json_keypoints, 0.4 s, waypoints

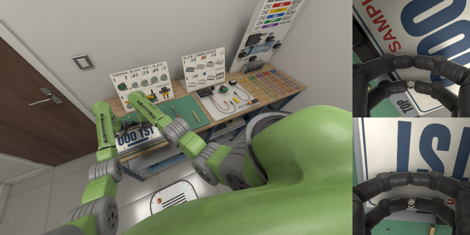R 567 -11 54, -9 -1 -100, -12 99 0, 0, tips 19 -7 130, 18 5 131, -18 11 130, -18 -12 130. L 576 154 54, -4 -8 -100, -88 48 0, 0, tips 18 8 130, 18 -5 130, -18 -11 130, -18 11 130. Base. Camera 100 -27 768, 52 -22 -82, -39 -92 0
{"right": {"points": [577.4, -10.0, 173.9, 568.2, -20.7, 54.3, 565.8, -0.9, 54.4], "thumb": [18.8, -7.4, 130.5], "index": [18.4, 5.3, 130.5], "middle": [-18.4, 10.9, 130.4], "ring": [-18.4, -11.7, 130.3]}, "left": {"points": [580.6, 162.8, 174.0, 567.4, 158.3, 54.4, 585.0, 148.7, 54.5], "thumb": [18.4, 8.0, 130.2], "index": [18.4, -4.8, 130.2], "middle": [-18.4, -11.2, 130.5], "ring": [-18.4, 11.4, 130.4]}, "base": [0.0, 0.0, 0.000]}

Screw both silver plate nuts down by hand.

{"right": {"points": [580.7, -3.9, 173.1, 565.7, -2.5, 53.6, 580.5, 10.9, 53.6], "thumb": [18.8, -6.5, 129.9], "index": [18.4, 2.8, 129.1], "middle": [-18.4, 7.2, 129.2], "ring": [-18.4, -9.5, 129.3]}, "left": {"points": [577.3, 169.2, 172.9, 565.9, 177.1, 53.3, 568.5, 157.3, 53.4], "thumb": [18.4, 6.0, 129.3], "index": [18.4, -2.3, 128.8], "middle": [-18.4, -7.5, 128.5], "ring": [-18.4, 8.6, 128.5]}}
